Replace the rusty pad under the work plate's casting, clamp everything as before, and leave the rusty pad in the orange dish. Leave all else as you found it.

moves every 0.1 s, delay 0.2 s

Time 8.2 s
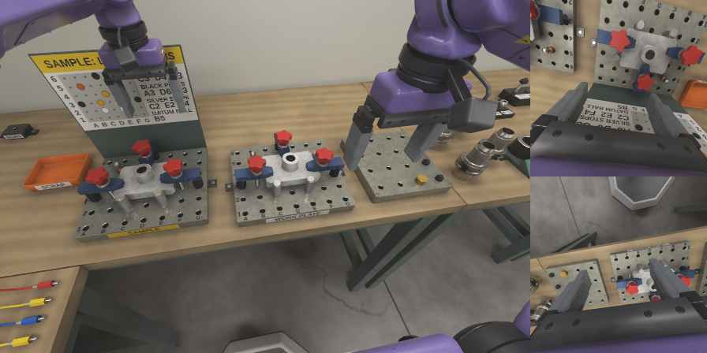C549 R544564316500600500402500482094e614539280 L441571358500600500402500482094e434519275

hold
R500498500 L500498500
R500493500e500493500 L500492500e500493500
R500485500e500485500 L500485500e500484500
R500476500e500476500 L500476500e500476500
R500468499e499470499 L500468499e500472500
R500465499e498468499 L500465499e500471500
R500466500e499468499 L500466500e500471500
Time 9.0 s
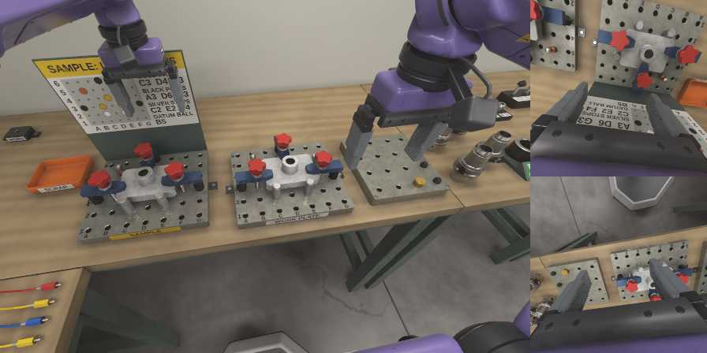C549 R544564317500600500402500482094e614538280 L441570358500600500402500482094e434519275

R500469500e499470500 L500469500e500471500
R500471500e500471500 L500471500e500471500
R500471500e500471500 L500471500e500471500
R500472500e500471500 L500472500e500471500
R500471500e500471500 L500471500e500471500
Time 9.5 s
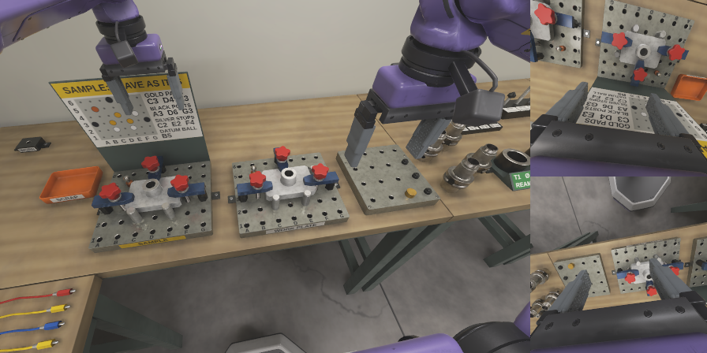C549 R544563316500600500402500482094e614538280 L441569358500600500402500482094e434519275

R500471500e500471500 L500471500e500471500
R500471500e500471500 L500472500e500471500
R500475500e501473501 L500475500e500471500
R500482499e502479501 L500482500e500475500
hold
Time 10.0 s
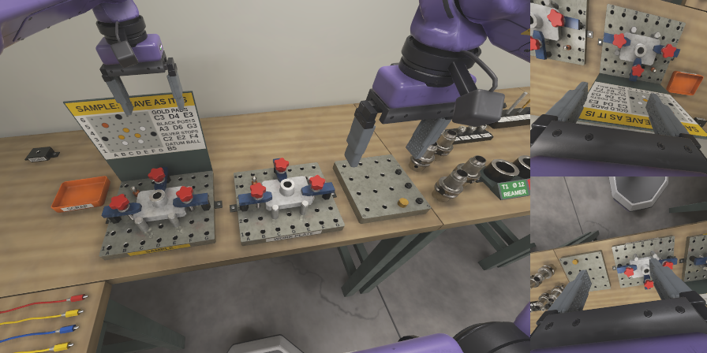C549 R544563317500600500402500482094e614538280 L441569358500600500402500482094e434519275

hold
hold
hold
hold
R499499500
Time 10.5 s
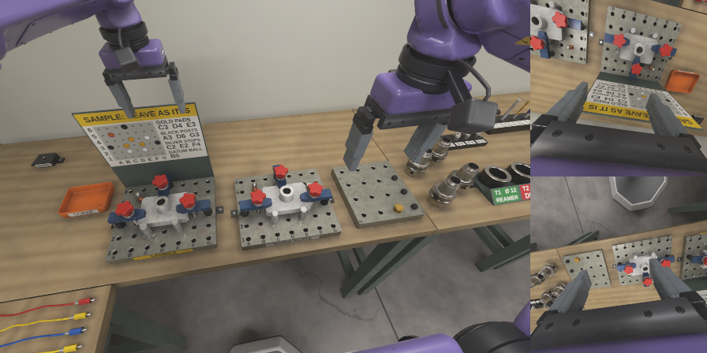C549 R544565316500600500402500482094e614539280 L441571358500600500402500482094e434519275

B500500494
B500500483
B500500467
R503500500 L502499500 B500500454
B500500442
R503500499 L503499500 B500500434
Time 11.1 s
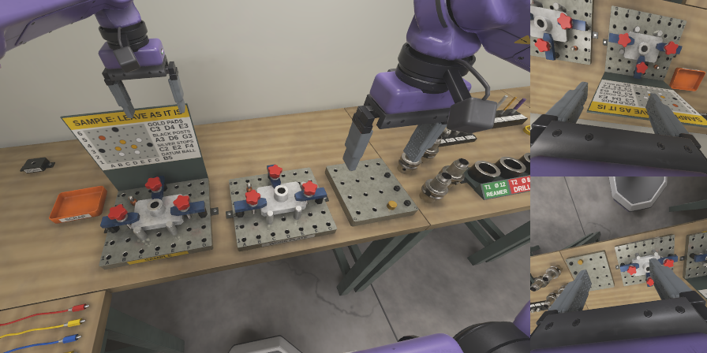C549 R544564316500600500402500482094e615538280 L441571358500600500402500482094e435519275

B500500429
B500500427
B501500427
B501500430
B500500437
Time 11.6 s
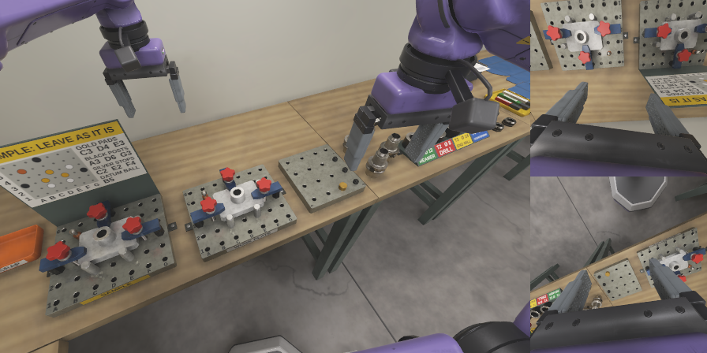C549 R544565316500600500402500482094e614539280 L441571359500600500402500482094e435519275

B500500446
R499499499 B500500458
L498500499 B500500471
L497500500 B500500486
R497499501 B506500498
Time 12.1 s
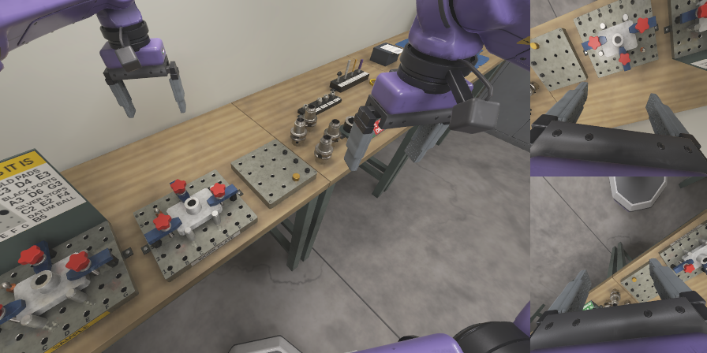C549 R544565316500600500402500482094e614539280 L441571359500600500402500482094e434519275

L497500500 B520500506
B536500509
B544500510
R499503507 B542500509
B531500507
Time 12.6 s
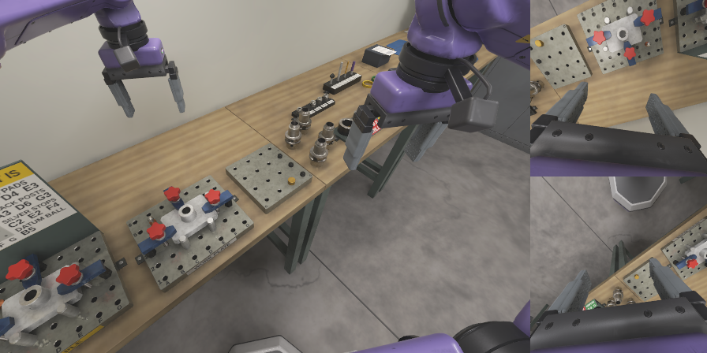C549 R544564317500600501402500482094e614539282 L441570359500600501402500482094e434519277

L501496494 B514500505
B502500510
B498500523
L499496495 B499500540
R497501504 B501500555
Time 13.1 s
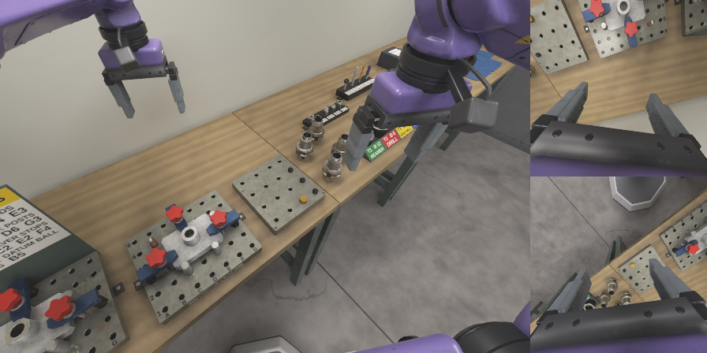C549 R544565316500600499402500482094e614538278 L441571358500600499402500482094e435519273

B502500564
R497501503 L497502502 B501500567
B500500565
B500500559
B501500549
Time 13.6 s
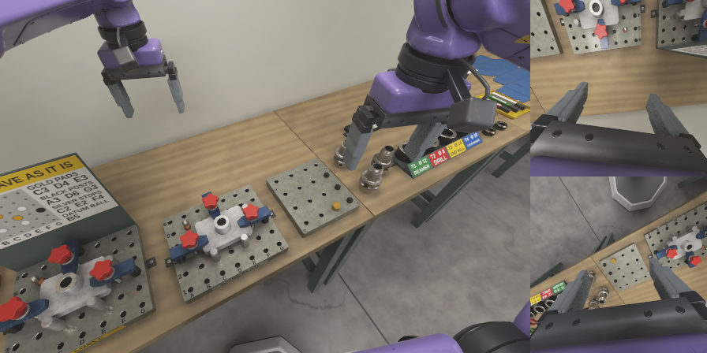C549 R544565316500600500402500482094e614538279 L441571358500600499402500482094e435519273

B501500534
B500500517
R502500500 L502500500
L503498498
R502499498
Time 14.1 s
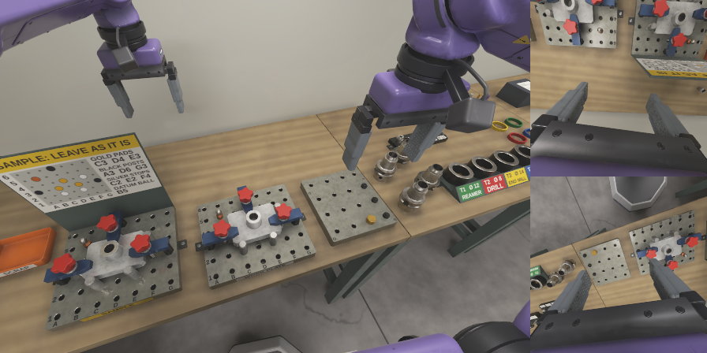C549 R544565316500600500402500482094e614538279 L441571358500600500402500482094e435519274

hold
hold
hold
hold
R493509502500510500464 L507502493500512500464
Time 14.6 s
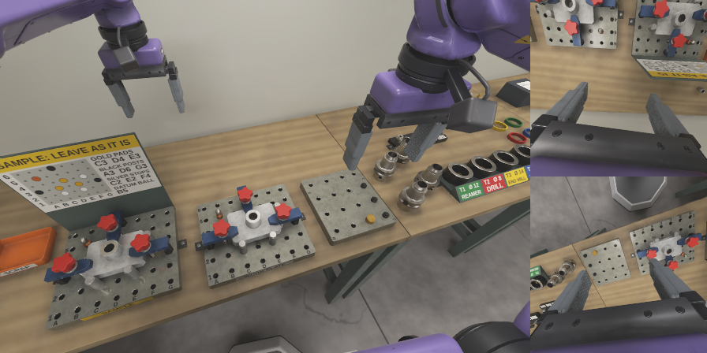C549 R544564316500600500402500482094e614538280 L441571358500600500402500482094e434519275

R486520506500522500500 L514506487500526500500
R476533511500534500500 L522510479500542500500
R470541514500543500500e486495516 L527514472500554500500
R467545515500548500500e482493519 L531517468500563500500
R466547516500551500500e479492521 L532520466500568500500
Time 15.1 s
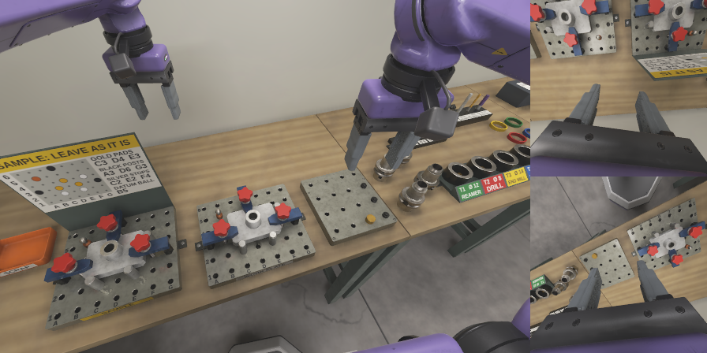C549 R541569318500600500400500500058e612537282 L444572355500600500400500503058e434517272

R465548516501552501500e476490520 L531524466500570500500
R464549516501552501500e472490521 L529528467500571500500
R464550516501552501500e467486520 L526531468500571500500
R464549516500552501500e458475514 L524534469500571500500
R464549516500552500500e447465508 L522537469500571500500
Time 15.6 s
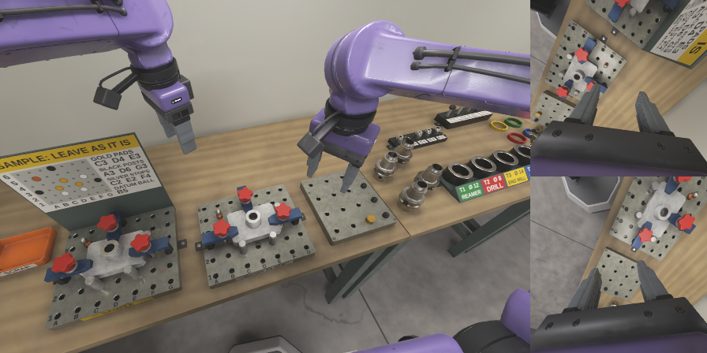C549 R527587324501600500422501562058e604534289 L456581343500600500440500580058e427512265

R466547516501551500500e438461503 L520540470500571500500
R470541515502545500500e437464499 L519541470499570500500
R476533514502537501500e442471496 L518541471499570500500
R485521510502525501500e459481495 L518540472500568500500
R493511506 L518538473500564499500
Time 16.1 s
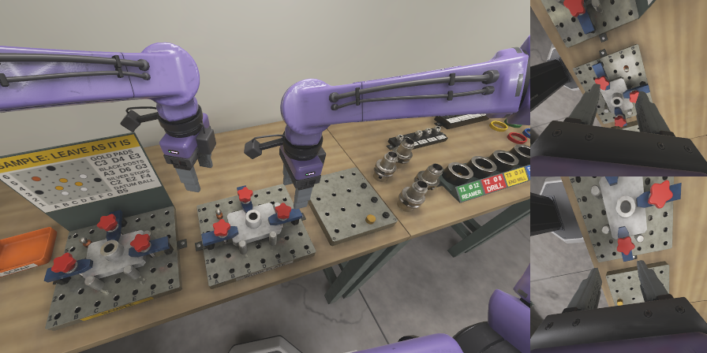C549 R514606330501600499478501598058e583522293 L465595331499600500530500595058e416516267

L516532477500555499500e482525516
L512525481500543499500e487521514
L508515488500528500500e492514509
L504508494
hold
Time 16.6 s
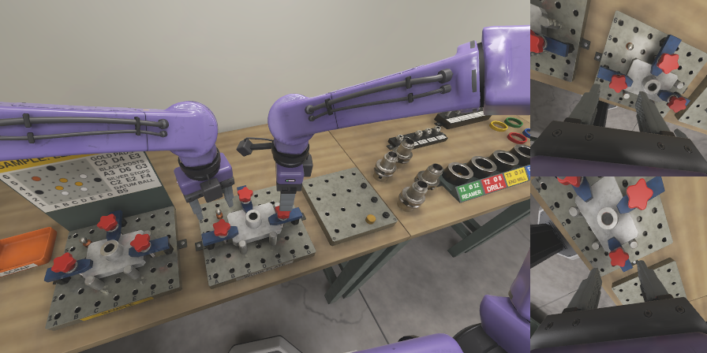C549 R510611332500600500500500600058e573517292 L471609321500600500590500543058e409525273

R500500500
hold
hold
R500515500e489498501 L500515500
R500529500e478497502 L500529500
R500540499e468497503 L500540499
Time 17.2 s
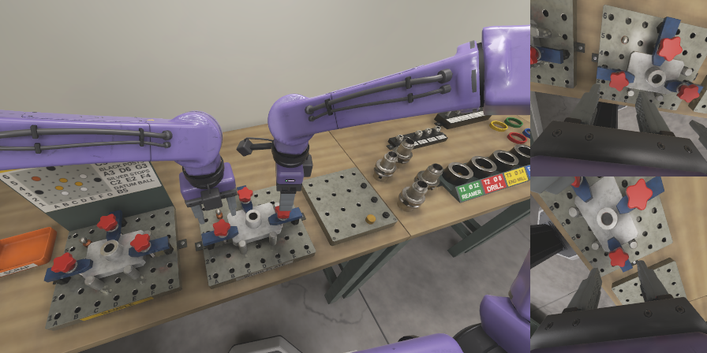C549 R510611332500600500500500600058e573517292 L472611320500600500595500531058e408527274

R500542500500501500500e465498504 L500542500500501499500
R500539500e466499504 L500539500
R501532500e470501503 L500533499
R501522500e479501502 L500522499
Re488501501 L500512499
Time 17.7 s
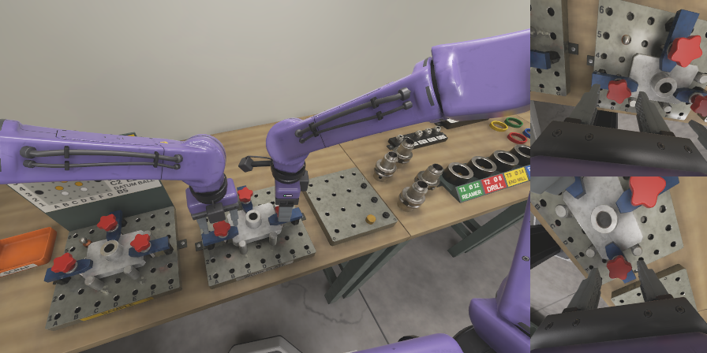C549 R510625332500600500500500600058e562516293 L472625320500600500595500530058e409532279

hold
hold
hold
hold
R500500500500500500460 L500500500500500500460
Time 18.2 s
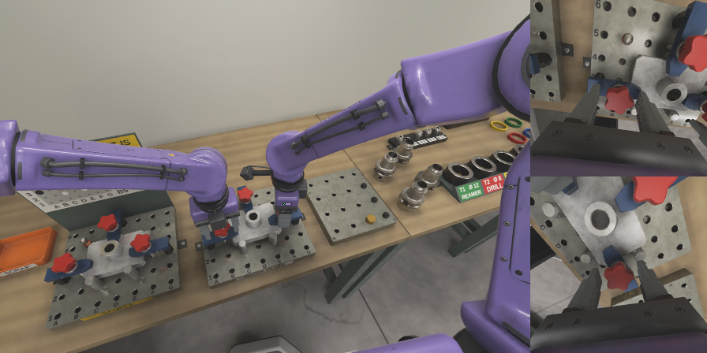C549 R510630332500600500501500600058e557517294 L472630320500600500595500530058e409535281

R500499500500500500460 L500500500500500500460
R500499500500500500460 L499500500500500501460
R500499498500500500490
R500499498500487500490e500500500 L499500500500487501500
R500499498500463500490 L499500500500463501500
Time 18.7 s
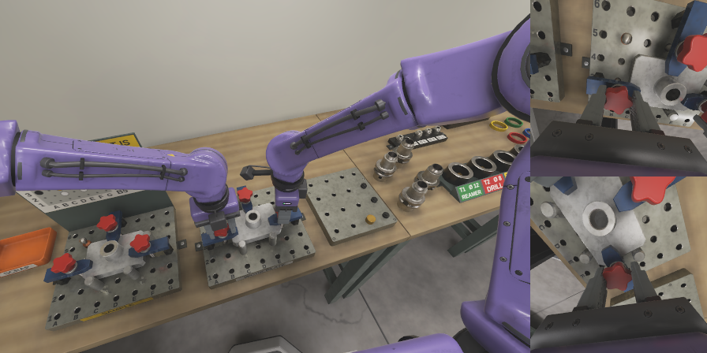C549 R510630332500600500501500600040e557517294 L472630320501600500595499530040e409535281

R500499498500441500500 L499500500500441501500
R500499498500427500500 L499500500500427501500
R500499498500421500500e534521518 L499500499500421501500e532472489
R500499498500418500500 L499500499499419500500
R500499498500418500500e536529519 L499500499499419500500
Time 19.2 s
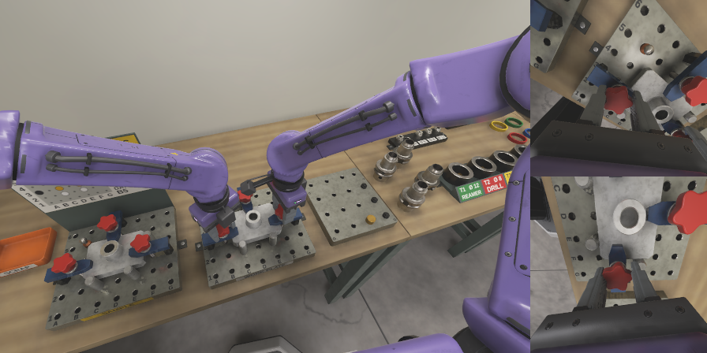C549 R510630332500600500445500583040e561519296 L473630320501600500562499578040e415529279

R501499499500417500500 L499500498499418500500
R501499499500418500500e532532517 L499500498499418500500
R501499499500417500500 L500500498499418501500
R501499499500418500500e526532514 L500500498499418501500
R502499500500418500500 L500500498499418501500
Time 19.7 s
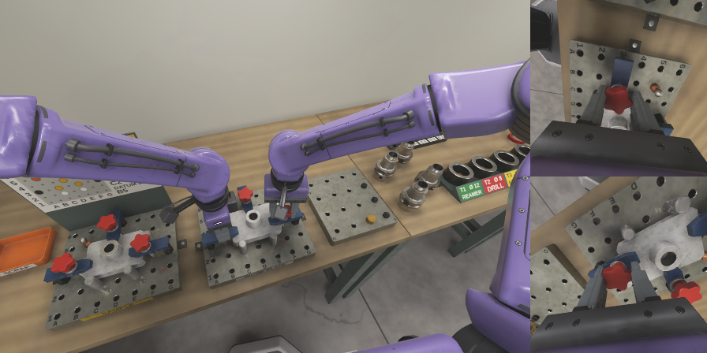C549 R510630332500600500401500489040e574529303 L472630320501600501459500591040e429519274

R502499500500418500500e521531511 L501500498499418500500
R502499500500418500500 L501500498499419500500e536494488
R501499501500418500500 L501500498499419500500e524497492
R501499501500418500500 L501500499499419500500e511499496
R501499501501418500500 L501500499499418500500e503500499
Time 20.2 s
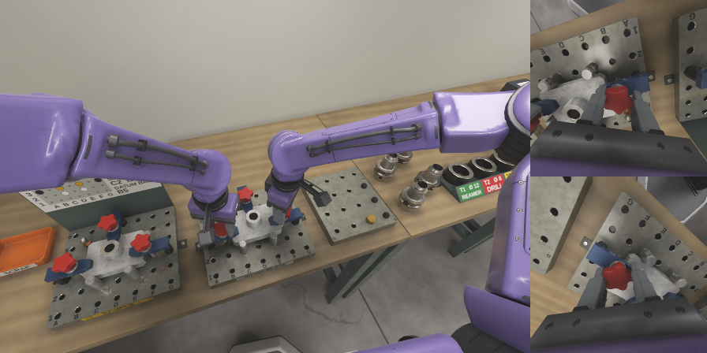C549 R510630332500600500465500406040e583540308 L472630320500600501400500504040e445514268

R501499501501418500500 L502500499499418500500e500500500
R500499501500419500500 L502500499499418499500e500500500
R500499501500419500500 L502500500500418499500e501500500
R500499501500432500500 L502500500500432499500e500500501
R500499501500455500500 L502500500500455499500
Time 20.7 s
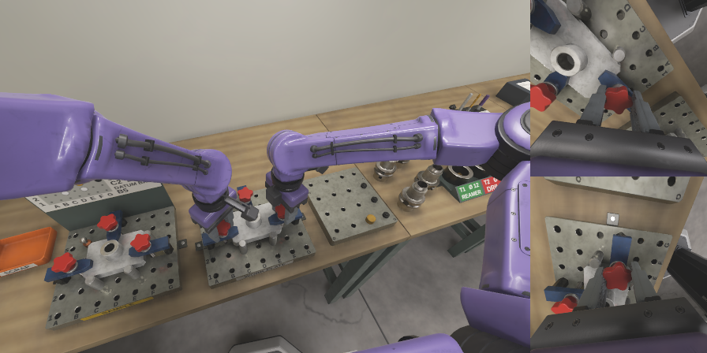C549 R510630332500600500568500426040e588551311 L472630320499600501451500413040e448514267

hold
L501500501
R499500501500497500500
hold
hold
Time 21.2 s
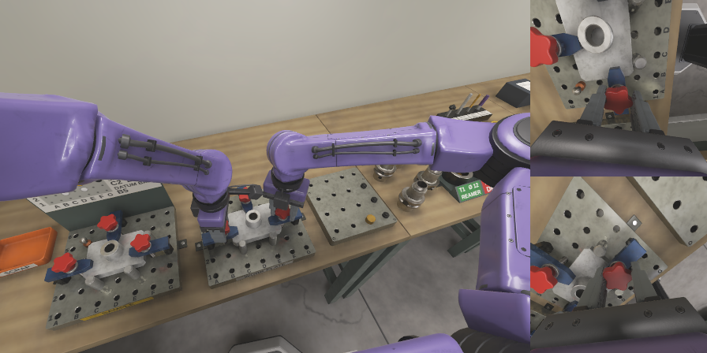C549 R510630332500600500595500468040e589556311 L472630320499600500499500400040e449514267

hold
R499500501500500500512 L501500501500500499512
hold
hold
hold
R500499499500513500500 L500500499500514500500
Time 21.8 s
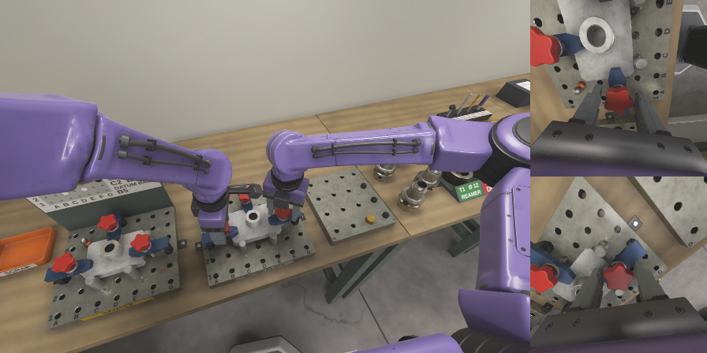C549 R510630332500600500595500469052e589556311 L472630320500600500500500400052e449514267

R500499499500537500500 L500500499500537500500
R500500500500559500500e496483497 L500500499500559500500
R500500500500573500500 L500500500500573500500e462508514
R500500500500578500500 L500500500500579500500
R500499500500580500500e491476495 L500500501500580500500
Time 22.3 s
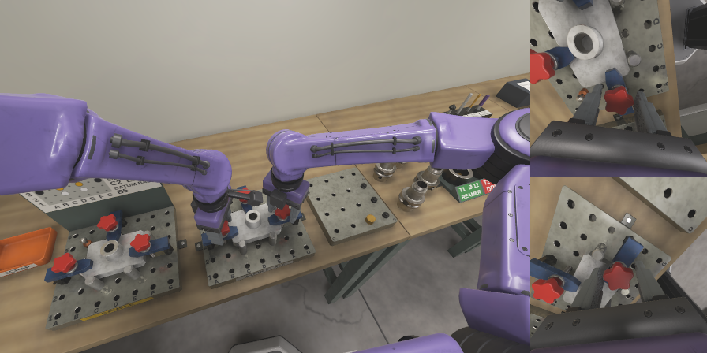C549 R510630332500600500582500443052e588553311 L472630320500600500471500404052e444514269

R500499500500581500500 L500499501500581500500
R500500500500582500500e488475494 L500499501500581500500e458520515
R500500500500582500500 L499500500500581500500
R500500500500582500500e485474492 L499500500500581500500e459526514
R500499500500582500500 L499500500501581500500
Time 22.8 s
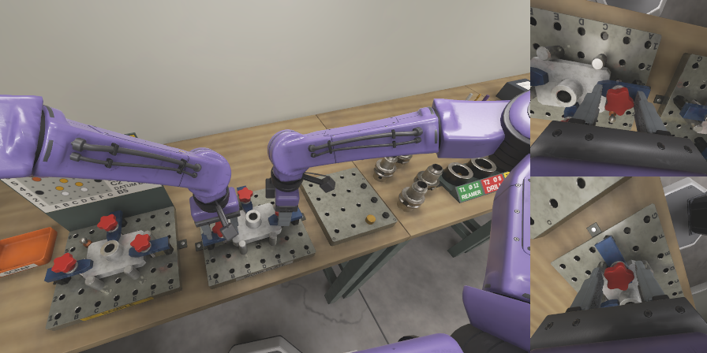C549 R510630332500600500489500401052e585544309 L472630320500600500402500481052e429519275

R500499500500582500500e481472490 L500500501501581500500
R500499500500582500500 L500500501501581500500e468530511
R500500500500581500500 L500500500500581500500
R500500500500581500500e473472485 L500500500500581500500e473532509
R500500500500581500500 L499500500500581500500
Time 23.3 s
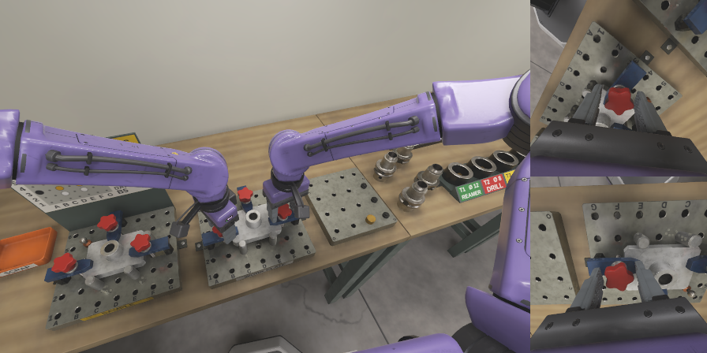C549 R510630332500600500406500465052e578533305 L472630320500600500438500579052e414530280

R500499500500582500500e469473483 L500500500500581500500e478532508
R500499500500582500500 L500500500500581500500
R501499501500582500500e466477481 L500500500500581500500e482531506
R501500501500581500500 L499500501501581500500
R500500501500568500500 L499500500501569500500
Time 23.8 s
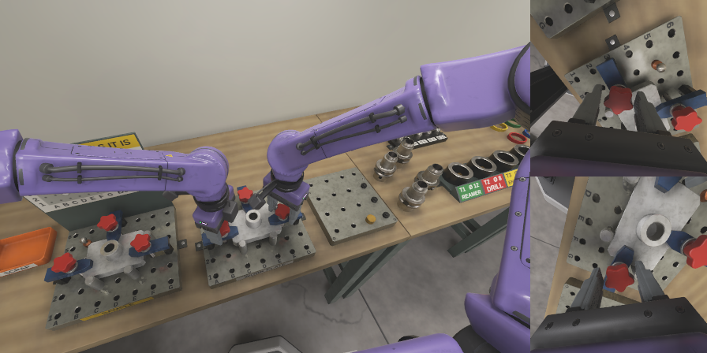C549 R510630332500600500426500567052e566522299 L472630320500600500541500591052e405542283

R500499501501545500500 L500500500501545500500
R500499501501523500460 L500500500500523500460
R501500500500509500460 L501500500500509500460
R501500501500502500460 L501500500500503500460e499504501
L501500500500501500490
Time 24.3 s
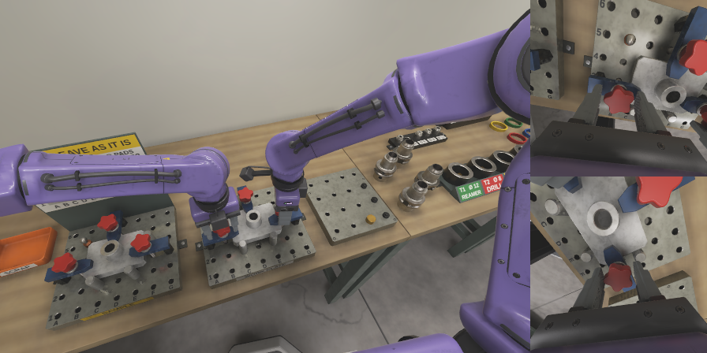C549 R510630332500600500498500600040e555516293 L472630320500600500595500533043e401550284

R500500501500486500500e510504505 L501500500500487500490
R500500501500463500500 L501500500500463500490
R500500501500441500500e531515517 L501500500500441500500e510480497
R500500501500427500500 L501500501500427500500
R500500501500420501500e539524521 L501500501500421500500e516472495
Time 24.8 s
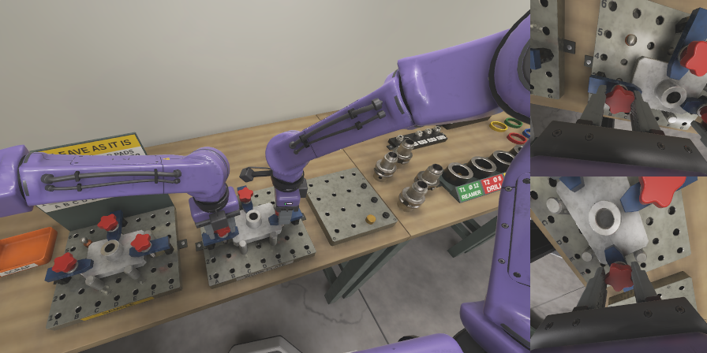C549 R510630332500600500489500599040e557516294 L472630320500600500591500541040e401549284

R500500501500418501500 L501500501500419500500
R500500501499417501500e537529520 L501500501500418500500e520470493
R499500501499418501500e535531519 L500500501500417500500
R499500501499418500500 L500500501500417500500
R499500501499418500500e529533516 L500500501500417500500
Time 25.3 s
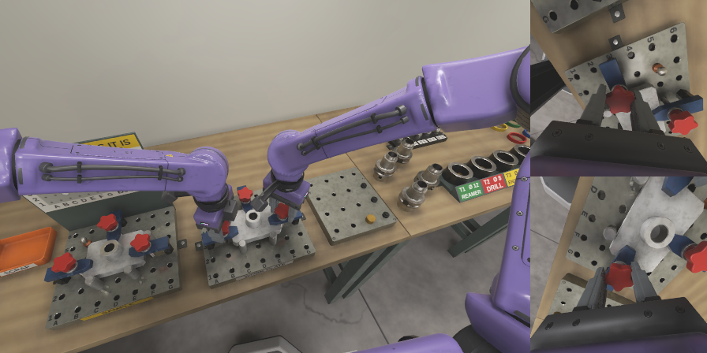C549 R510630332500600501409500542040e569524301 L472630320500600500513500599040e406538282

R499500500499417500500 L500500501500417500500
R499500500499417500500e524533513 L499500500500418500500e533471488
R499500500499417500500 L499500500500418500500
R499500499500418500500e518531510 L499500500500418500500e536475487
R499500499500418500500 L499500499500418500500
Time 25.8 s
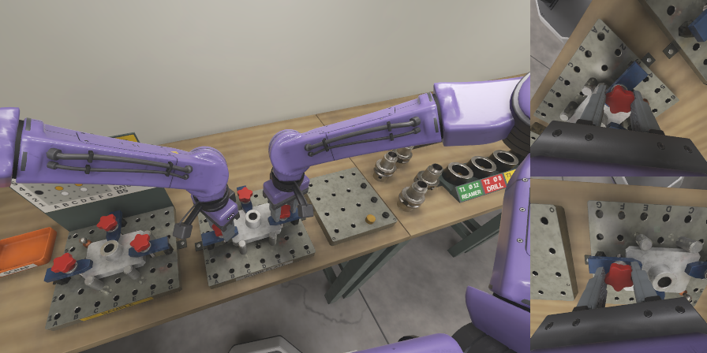C549 R510630332500600501421500439040e580536306 L472630320500600500417500556040e417526278

R499500499500418500500e514528507 L499500499500418500500
R500500499500417500500 L499500499500418500500
R500500499500417500500e511528506 L499500499500418500500e541485485
R500500499500417500500 L499500498500418501500
R500500499500417500500e509527505 L499500498500418501500
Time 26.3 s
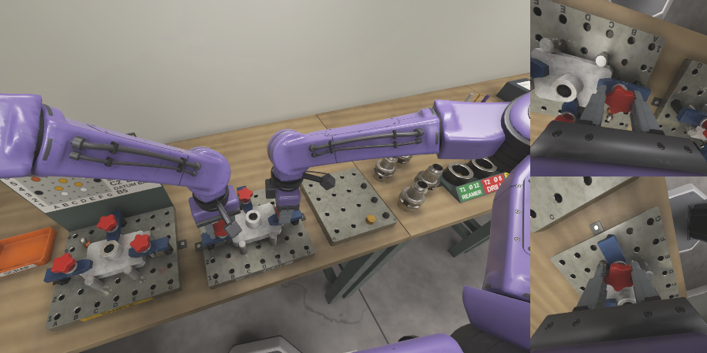C549 R510630332500600500518500402040e586546309 L472630320501600500413500451040e432517273

R501500499500431500500 L500500498500432501500
R501500499500454500500 L500500498500455501500
hold
hold
hold
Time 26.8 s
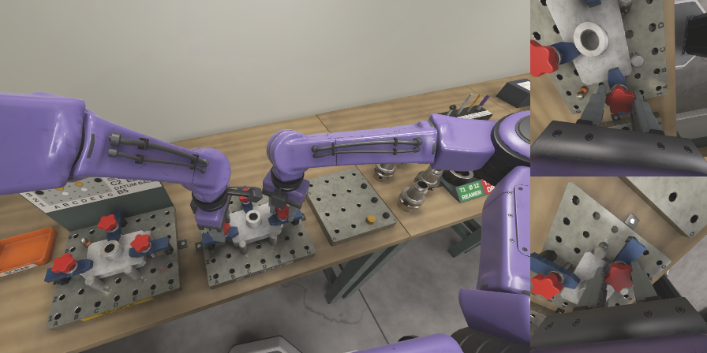C549 R510630332500600500592500461040e589555311 L472630320501600500492500400040e447514267

hold
hold
R501500499500500500512 L501500498500501501512
hold
hold
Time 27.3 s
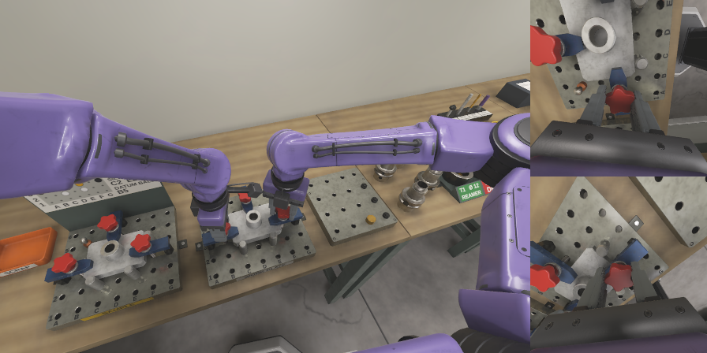C549 R510630332500600500595500469040e590556311 L472630320501600500500500400040e448514267

hold
R500500500500513500500 L499500500500514500500
R500500500500537500500e497491499 L499500500500537500500e479503508
R500500500500559500500 L499500500500559500500
R500500500500573500500e492481497 L500500500500572500500
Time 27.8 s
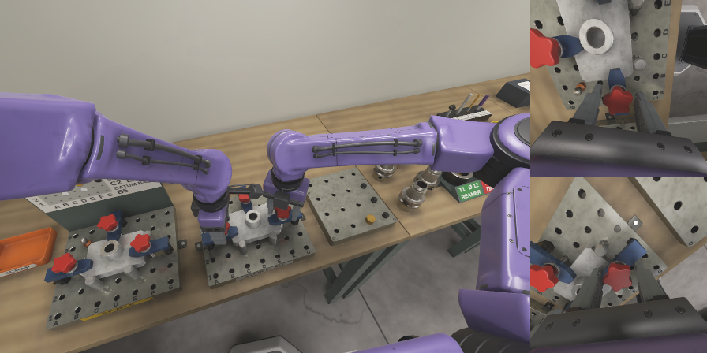C549 R510630332500600500594500467052e589556311 L472630320500600500497500400052e448514267

R499500500500578500500 L500500500500578500500
R500500500500580500500e490477495 L500500500500580500500e457515516
R500499500499581500500 L500500500500581500500
R500499500499582500500e488475494 L500500501500581500500
R500499500500582500500 L499500501501581500500
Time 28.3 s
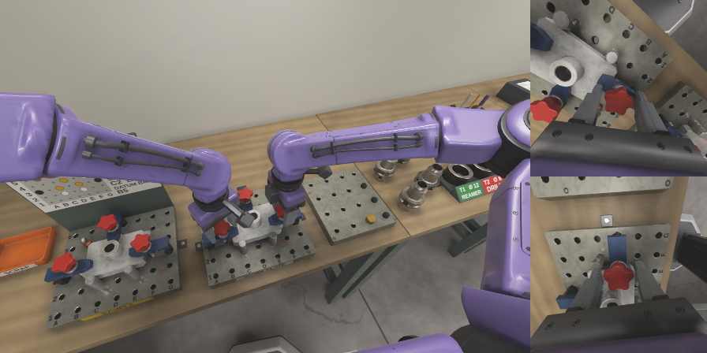C549 R510630332500600500532500405052e587548310 L472630320500600500420500441052e434517272

R500500500500582500500e485474492 L499500501501581500500e461526514
R500500500500582500500 L500500500501581500500
R500500500500582500500e481473490 L500500500500581500500e465530513
R500499500500582500500 L500500500500581500500
R500499500500581500500e477472487 L500500501500581500500e470532511
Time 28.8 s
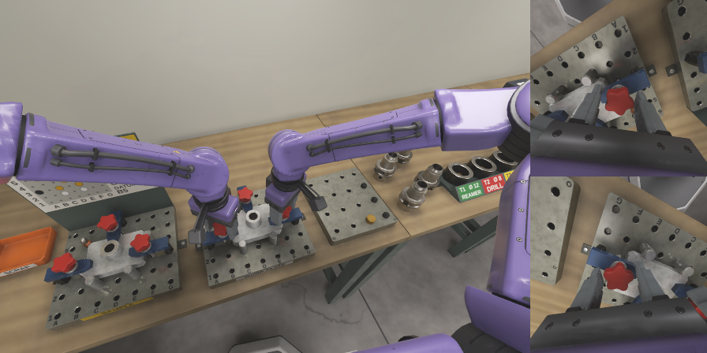C549 R510630332500600500430500428052e581538307 L472630320500600500411500545052e419525278

R501499501500581500500 L499500501500581500500
R501500501500581500500e472473485 L499500500500581500500e476532508
R500500501500582500500 L500500500501581500500
R500500500500582500500e467475482 L500500500501581500500e481531506
R500499500500582500500 L500500500501582500500
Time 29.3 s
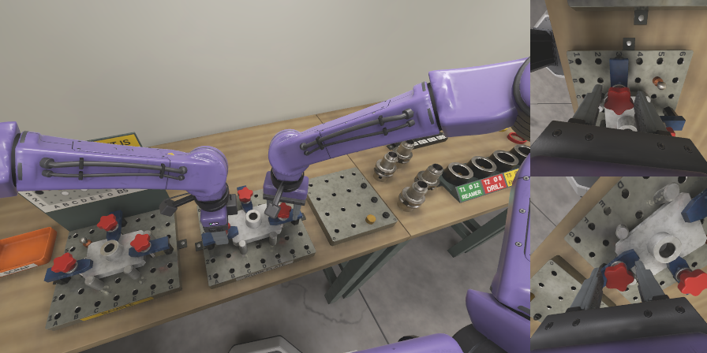C549 R510630332500600500404500529052e572526302 L472630320500600500499500600052e407537282

R500499500500581500500 L499500500500582500500e484531505
R500499501500568500500 L500500500500568500500
R500500501501545500500 L500500500500545500500
R501500501501523500460 L500500500500523500460
R501500500500509500460 L500500500500509500460
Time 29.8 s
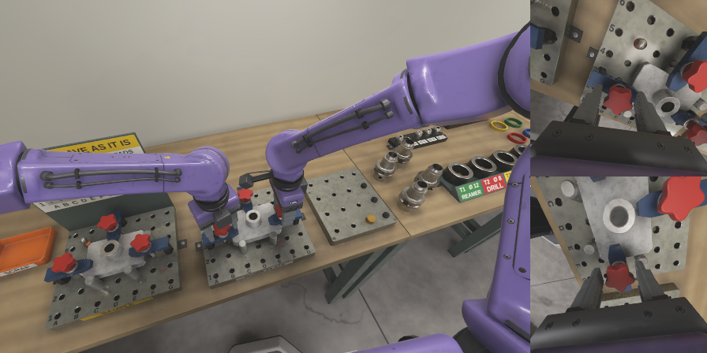C549 R510630332500600500481501598052e558517294 L472630320500600500588500548052e401549284

R501499500500502500460 L499499500500503501460
R500499499500500500490
R500499499500486500490 L499499500500486500500
R500499499500463500490 L499499500500463500500e505488498
R500499498500441500500 L499499500500440500500
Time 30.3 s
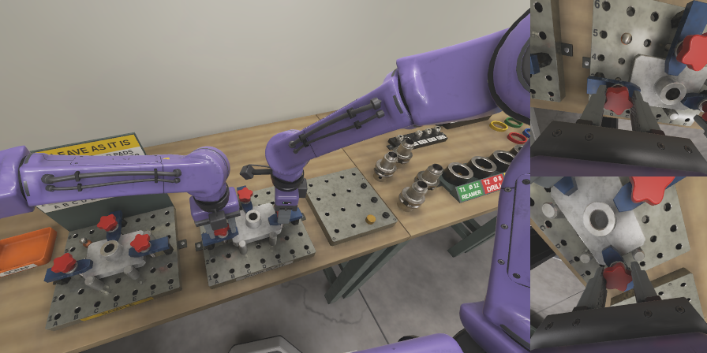C549 R510630332500600500501500600040e555516292 L472630320500600500596500530040e400551284

R500499498500427500500 L499499500500426500500e512475496
R500499499500420500500 L499499500500420500500
R501499499500418500500e539526521 L499499499500418500500e517470494
R501499499500417500500 L499499499500418500500
R501499499500417500500e536531519 L499499499500417500500e522469492
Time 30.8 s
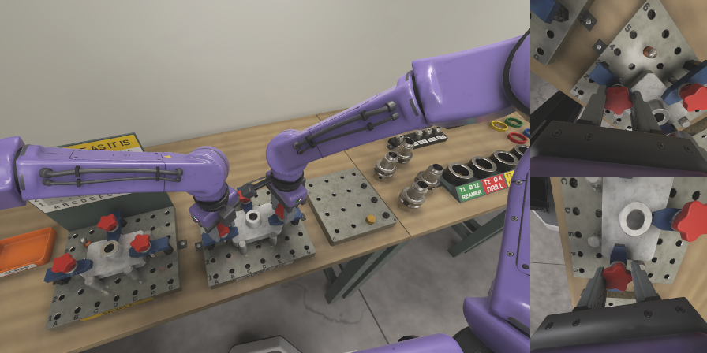C549 R510630332500600500436500577040e563520297 L472630320500600500554500584040e403544283

R501499499500417500500 L499499498500417500500
R501499500500418500500e529532515 L500499498500417500500e527470490
R501499500500418500500 L500499498499417500500
R501499500500418500500e523532512 L500499498499417500500
R501499500500418500500 L501499498499417500500
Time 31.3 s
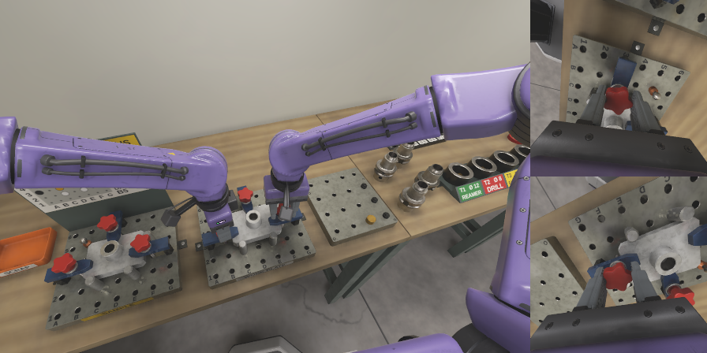C549 R510630332500600500403500478040e576531304 L472630320500600501450500586040e412532280

R501499501500419500500e518530510 L501499498500417500500e537474487
R501499501500419500500 L501500498500417500500
R501499501500419500500e514529508 L501500498500418500500
R500499501501418500500 L502500499500418500500
R500499501500418500500e511527506 L502500499500417500500
